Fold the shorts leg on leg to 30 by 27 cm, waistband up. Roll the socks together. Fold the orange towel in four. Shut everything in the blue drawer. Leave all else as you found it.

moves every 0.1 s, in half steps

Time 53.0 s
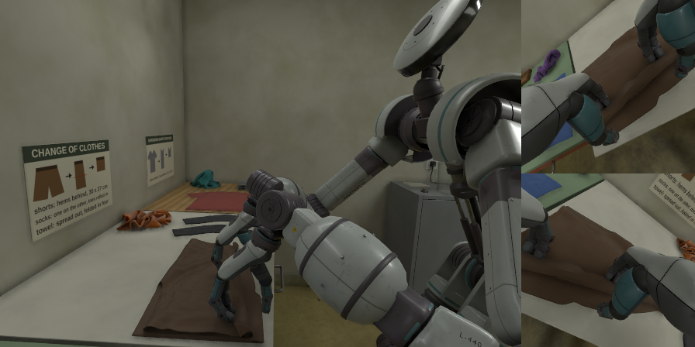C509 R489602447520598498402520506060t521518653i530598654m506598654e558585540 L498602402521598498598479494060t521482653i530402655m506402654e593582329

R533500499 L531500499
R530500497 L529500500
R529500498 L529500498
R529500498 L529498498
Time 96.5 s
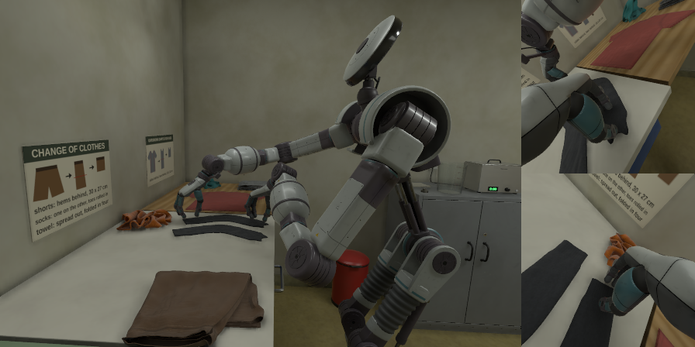C509 R424602576501600501408502462038t522529653i530587654m506587655e539535653 L504602571494600504583507444038t521472653i530413655m506413654e541597450

R498516499 L500516500500498500500
R497526497499500498500 L500526500
R497530497 L500528500
R495524497 L500524500
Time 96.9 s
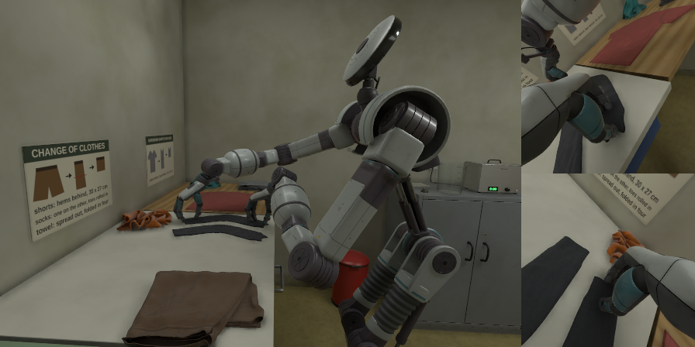C509 R423607575502600500408502462037t522529653i530587654m506587654e539537651 L504606571494600504583507445038t521472653i530413655m506413654e543599449

R498516499 L500514500
R500514500 L500512500
L498510501
R500510500t500499500 L498508501
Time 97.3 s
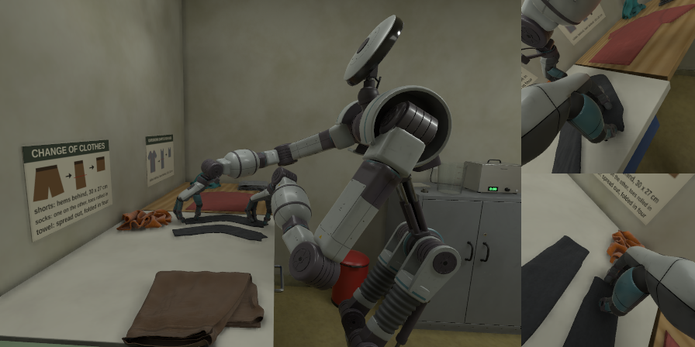C509 R423607575501600501408501462037t522529653i530587654m506586654e539538651 L505606571495600504583506445037t521470652i530413655m506413654e543599449

Rm500503501 L498506501t501502501
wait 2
Rt499500500m500504502 Lt501502501
L498506501t501503501
Rm500504502
Rm500505502
hold
Rt500501501m500502502 Lt501500501i500502500m500501500
Rt500504500i500496500m500497501 L498506501t500496500i500505500m500505500
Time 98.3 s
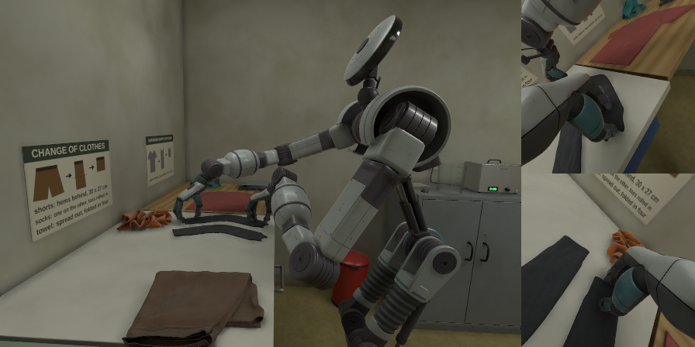C509 R423607575501600501408501462037t521529653i530587654m506586654e539538651 L505606571495600504583507445036t521470653i530414655m506413654e543599449

R500508500t500505500 Lt500495500
Rt500506499m500496500 Lt500494500i500505500m500505500
Rt500505500i500496501m500496501 Li500505500m500505500
R501510502t500504500i500496500m500496501 Lt500495500i500505500m500505500
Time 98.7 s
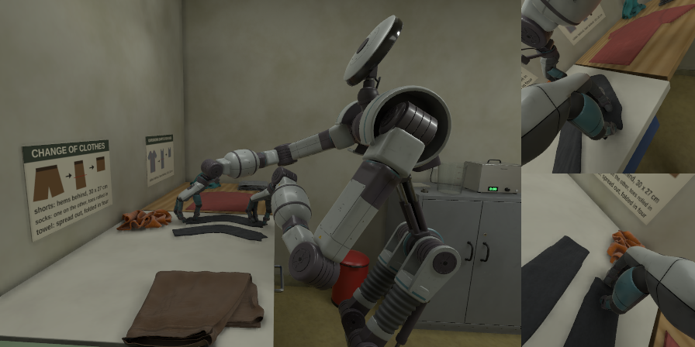C509 R423607575501600501408502462026t521535653i530582655m506580654e538538651 L505606571495600504583506445025t521466654i530421655m506420654e543599449

Rt500503500i500495500m500497501 L496504501t500494499i500505500m500505500
Rt500504500i500494500m500496501 Lt500494499i500505500m500505500
Rt500504500i500495500m500496501 Lt500494500i500505500m500505500
Rt500504500i500495500m500496501 L498506501i500505500m500505500
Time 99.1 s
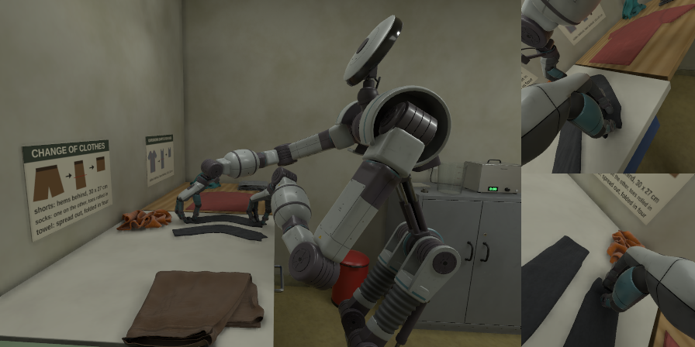C509 R423607575502600501408502462016t521538653i530576655m506574654e538538651 L504606571494600504583507445014t521460653i530427655m506426654e543599449

Rt500505500i500494500m500496501 Lt500496500i500505500m500505500
Rt500505500i500495500m500496501 Lt500494500i500506500m500505500
R500508500t500505500i500494500m500496501 Lt501494500i500506500m500505500
R500510500t500505500i500494500m500496501 Lt501494500i500506500m500505500
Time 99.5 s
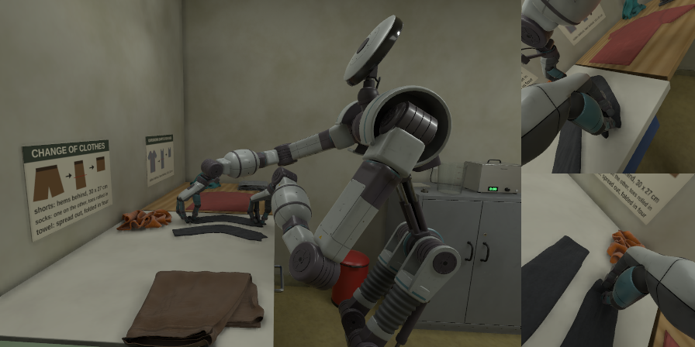C509 R423607575502600501408502462006t521543654i530569655m506568654e538538651 L505606571494600504583507445003t521456654i530433655m506432655e543599449

Rt500506500i500494500m500495500 Lt500493499i500507499m500505500
Rt500506499i500493499m500495500 Lt500493499i500506499m500505500
Rt500507499i500493499m500495500 Lt500494500m500505500
Rt501508498i500494498m500499500 Lt500495500
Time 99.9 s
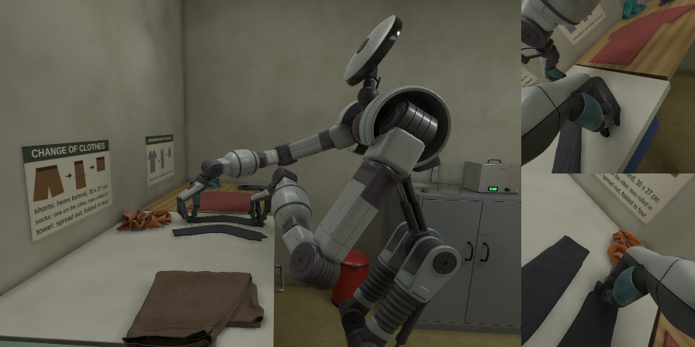C509 R423607575502600501408502462000t521545654i530564655m506562654e538538651 L505606571494600504583507445000t521451654i530437655m506438655e544599449

Rt503522492i499486494m500495497 Lt500493499
R501508502t504535485i498477489m501491494 Lt502485495i500511496m500505498
Rt505539483i498474488m501489494 Lt503472488i499519492m501509495
R498508501 Lt505463482i498526488m501512493
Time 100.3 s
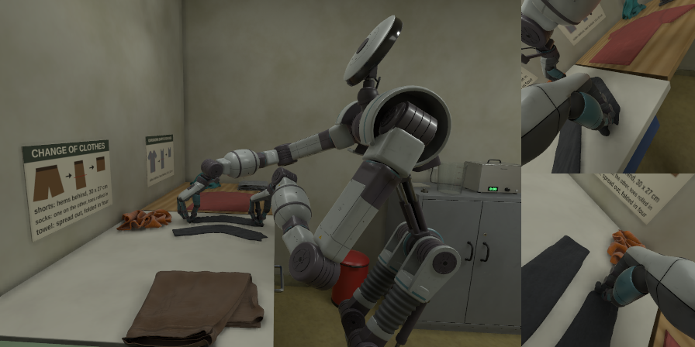C509 R423607575502600501408502462000t521547653i530564655m506562654e539538651 L504607571494600504583507445000t520448653i529437655m506441654e544599449

Rt505537483 L498506499i498526487
R500510500 L498506499
Rt505538482
hold
L498506501
L498508501
hold
L498506501
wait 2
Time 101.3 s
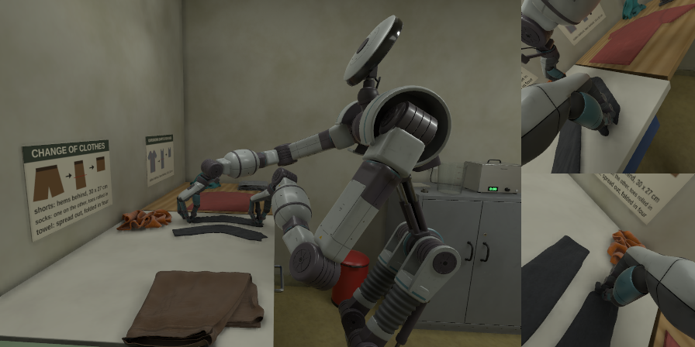C509 R423607575502600501408502462000t521548654i530564655m506562654e538538651 L505607571494600504583507445000t519446653i530438655m504442653e544599449

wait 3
R500508500
hold
L498508501
R500510500
hold
hold
R500498500 L496496499
R500486500 L496484499
R499472498 L494470500
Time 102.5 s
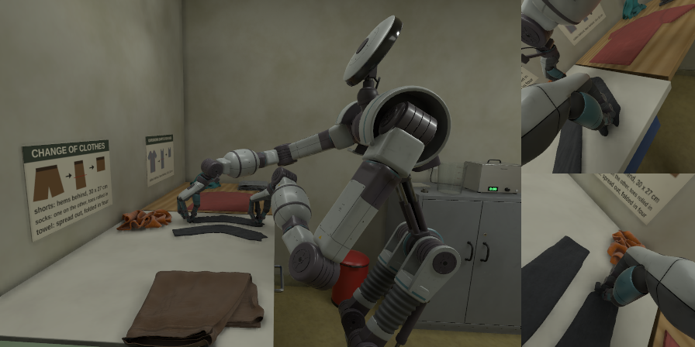C509 R423607575502600501408502462000t521548654i530564655m506562654e539537651 L504606570494600504583507445000t519446653i530438655m504442653e543599449

R501462498 L496462499
R503458495 L498458494
R502458493 L500460492
R501460489 L497460490e480486502
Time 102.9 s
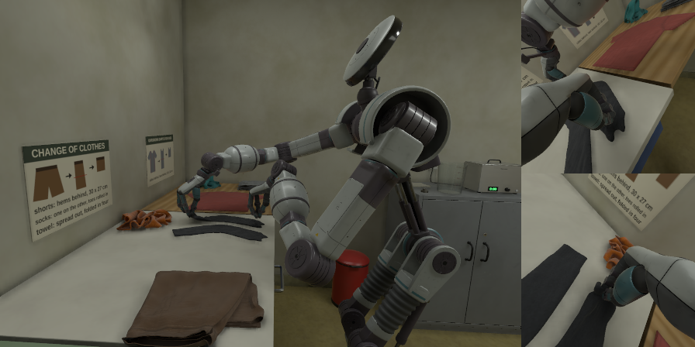C509 R423598574502600500408502462000t521548654i530564655m506562654e538535652 L503598570494600504583507445000t519446653i530438655m504442653e540597451

R500464487500500500500 L497464488t502502501i499498500m502493502
R500468485 L498468486
R500474487 L500476485
R502484491 L500484492t501501500i500501500
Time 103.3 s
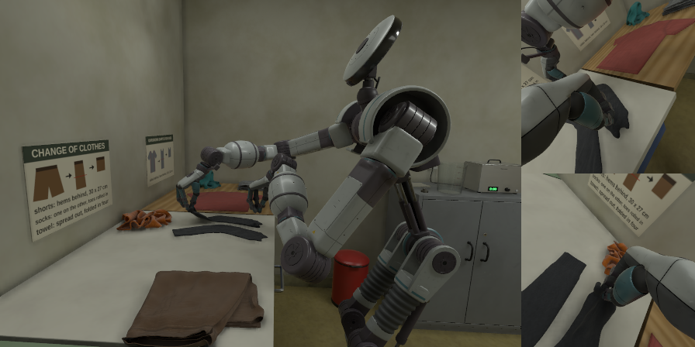C509 R423591572502600501408502462000t521548654i530564655m506562654e537532652 L503591567494600504583507445000t520448654i530434655m506436655e537595451

Lt501497498i500503498m500501499
Lt501498499i500503499m500501499
Li500502499
Lt501497499
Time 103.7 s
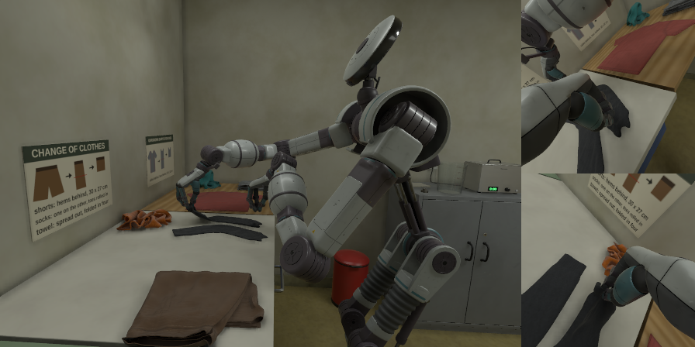C509 R424590571502600500408502462000t521548654i530564655m506562654e537532652 L503590567494600504583507445000t520449653i530435655m506436654e537595451

Lt501498499
hold
Lt501497499
R499502498 Lm500501500
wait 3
L496502501500498500500i500502499
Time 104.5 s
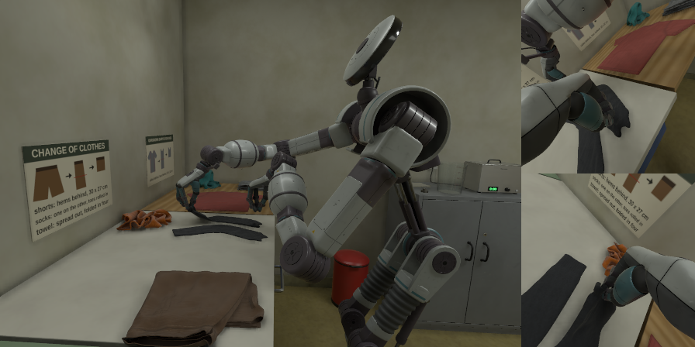C509 R423591571502600500408502462000t521548653i530564655m506562654e537532651 L503590567494600504583507445000t520449653i530435655m506437654e537595451

L491502505499494498500t501504500i500495500m500494500
L485506506499492496500t501517501i500486501m500487501
L484508509497490497500t501523501i501477501m500472503
L484514509497488497500t500522500i500480500m500480500
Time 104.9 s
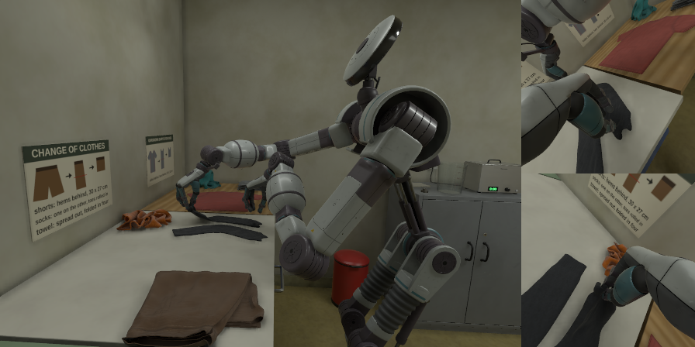C509 R423591571502600500408502462000t521548653i530564655m506562654e537532651 L500591568496600502587505450028t521466654i531418656m506417656e537595454

L484514509499488498500i500487499m500487499
L481520508499488498500t500506500
L483520507499488496500
R500500500 L485524506497486497500t501500500
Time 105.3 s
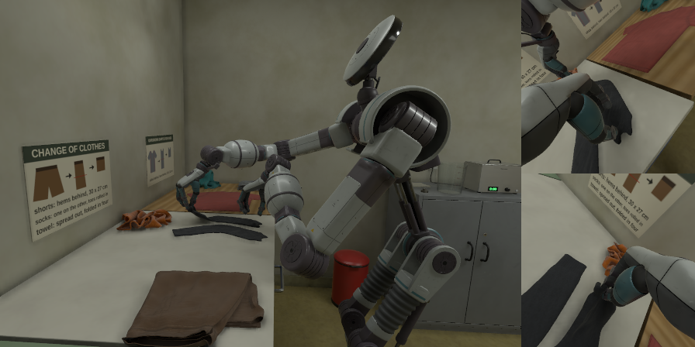C509 R424591571502600500408502462000t521548653i530564655m506562654e537532651 L497595569499600501591502458045t521475653i530409655m506410655e538596457

L485524506498488499500
L487526506498492499500
L488526503500496500500
L490526503
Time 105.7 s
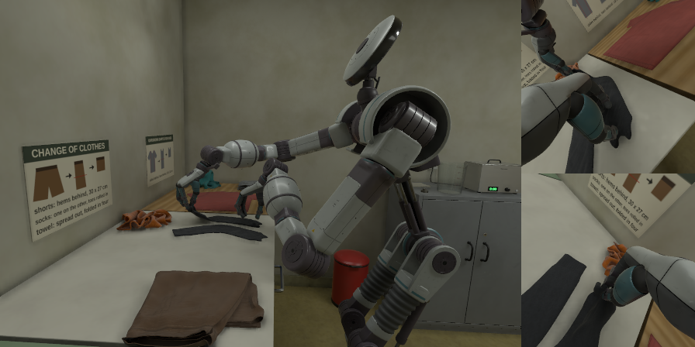C509 R423591571502600500408502462000t521548653i530564655m506562654e537532651 L494600570499600500593501463044t521474653i530409655m506410655e539597459

L492524502e502502491
L494514502500500500500
L496506501
hold
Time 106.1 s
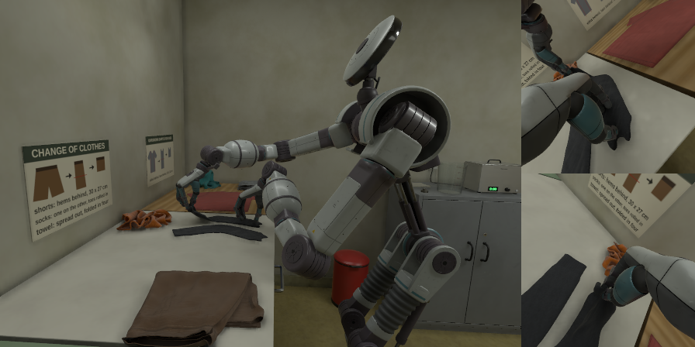C509 R423591571502600500408502462000t521548653i530564655m506562654e537532652 L493603571499600500593501463044t521474653i530409655m506410655e539597458

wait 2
L500504500
L500514500
L500522500
L499524498
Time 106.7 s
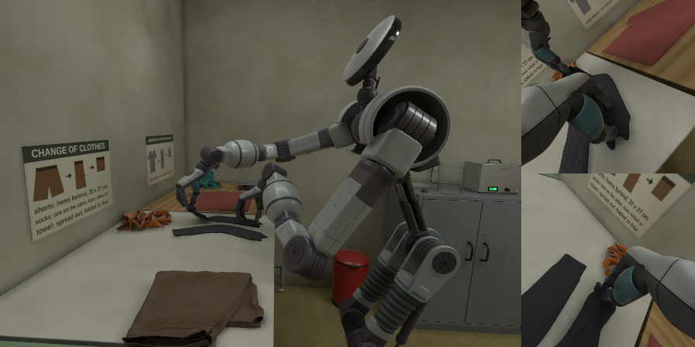C509 R424591571502600500408502462000t521548653i530564655m506562654e537532652 L493605571499600500593501463044t521474653i530409655m506410655e540597458

L499518498
L502514499
hold
L500510500i499501500
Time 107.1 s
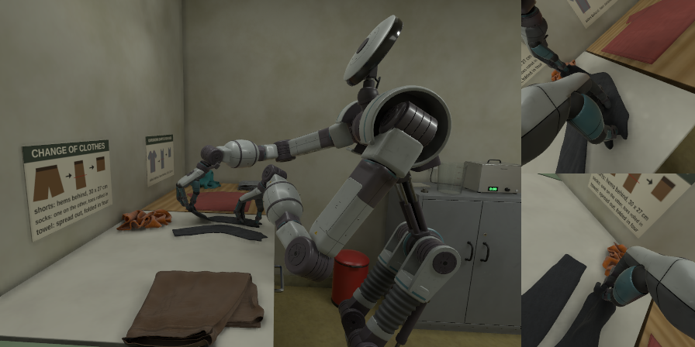C509 R424590571502600500408502462000t521548653i530564655m506562654e537532651 L493607571499600500593501463044t521473653i530409655m506410655e541598457

Lt500501501
L500508500
Lt500501501m500499500
L500506500
hold
Lt500502500
hold
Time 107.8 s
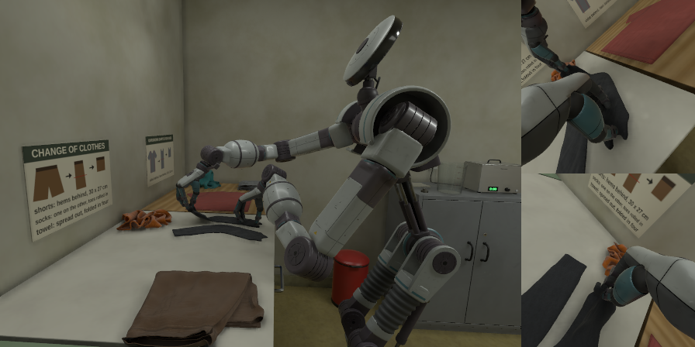C509 R424591571502600500408502462000t521548653i530564655m506562654e537532651 L493607571499600500593501463044t521474653i529410655m506410654e541598458

Li501500500
Lt501502500
Lt500499500i500502500m500501500
Lt500496500i500505500m500505500
hold
L500508500t500496500i500505500m500505500
Lt500496500i500505500m500505500
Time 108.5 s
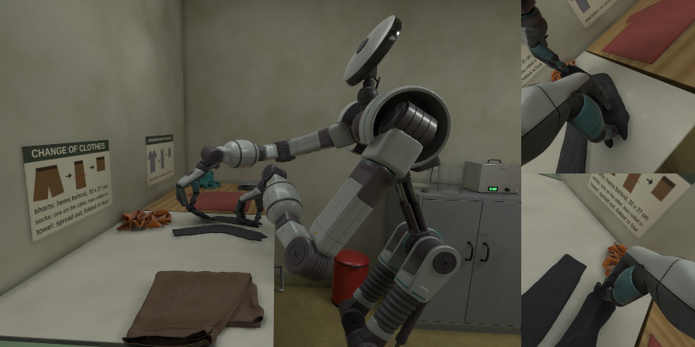C509 R424590571502600500408502462000t521548653i530564655m506562654e537532652 L493607571499600500593501463037t521471653i530415655m506414654e541598458

Lt500496500i500505500m500505500
Lt500496500i500506500m500505500
Lt501495500i500506500m500505500
Rt505537483 L500506500t501495500i500506500m500505500
